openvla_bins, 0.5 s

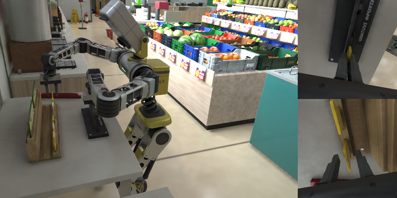R -563 -26 1425, -5 91 41, -93 10 -34, 35. L -264 79 1219, -5 91 41, 94 -10 34, 4. Base. Camera 677, 5 -91 -41

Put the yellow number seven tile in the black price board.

128 128 128 128 128 128 0 128 128 128 128 128 128 88 128 128 128
